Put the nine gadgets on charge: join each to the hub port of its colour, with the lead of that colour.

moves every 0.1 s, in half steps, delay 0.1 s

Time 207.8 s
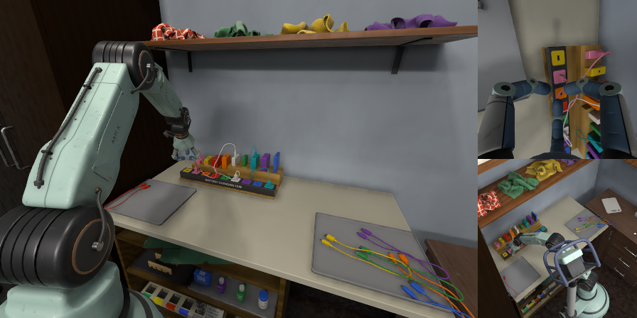C523 R436602488497589545577474558024t500480633i517510633m483510633e434503384

R440512490484432477500
R438514491484432477500
R438514491483430480500
R437514489483428480500
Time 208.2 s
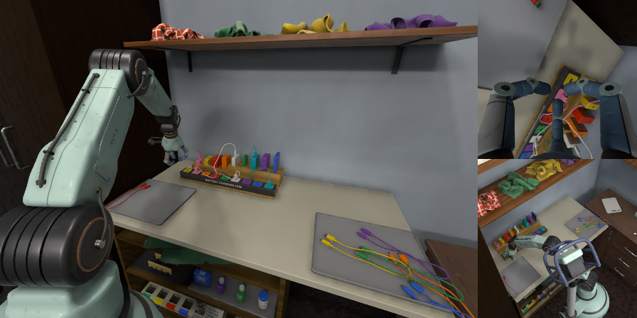C523 R422605485495595531533473591024t500480633i517510633m483510633e429507388

R439514488484428482500
R440514490485430483500
R440514490486432485500
R440518490486434488500
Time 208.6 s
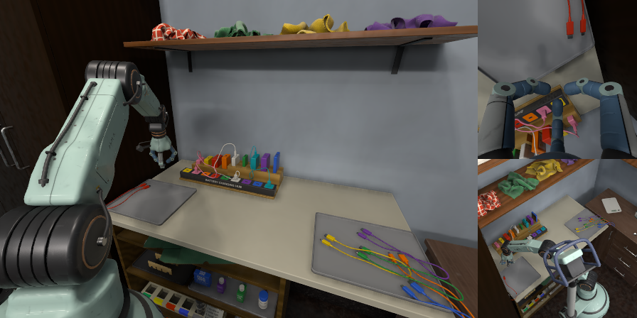C523 R409609482496599516477484596024t500480633i517510633m483510633e422513392

R440522490488440491500
R440528490489448493500
R444530489490458495500
R450530491491468496500
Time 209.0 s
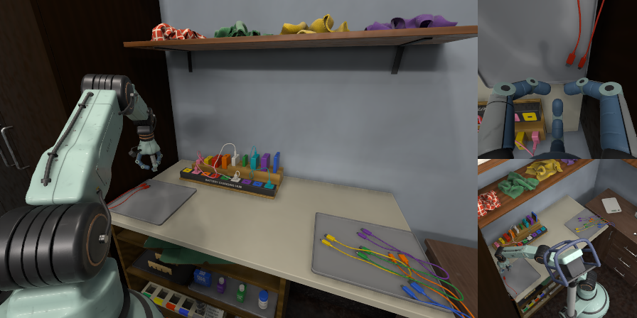C523 R396614479499600505438495578024t500480633i517510633m483510633e414520396

R460530492493478497500
R470528493496488498500
R476520496497494499500
R485516498498496501500
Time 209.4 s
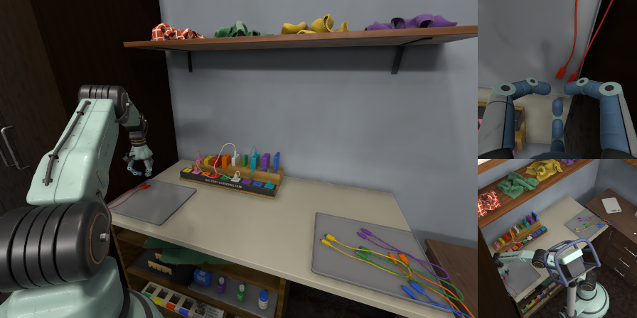C523 R387620477501600500427500568024t500480633i517510633m483510633e408527398

R493508500
R497504499500500500500
hold
hold
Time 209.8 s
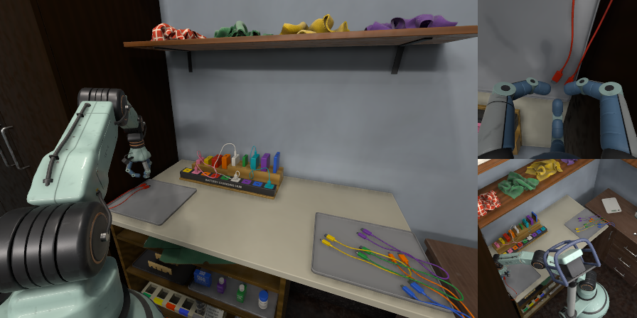C523 R386622477500600500426500567024t500480633i517510633m483510633e407529399

R496516498501500502500
R491532496501500506500
R485550495502502508500
R482560494504502507500
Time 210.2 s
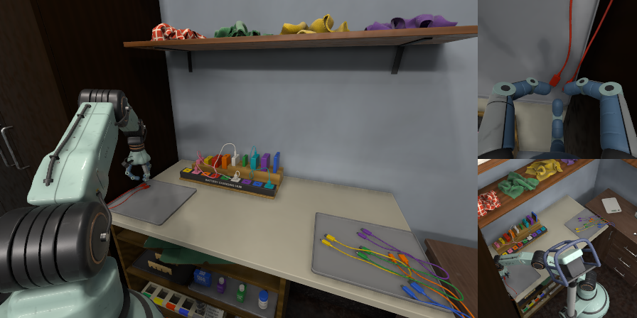C523 R384626477498600501426498568024t500480633i517510633m483510633e407530399

R485554495504500507500
R493540497
R499524498
R500514500
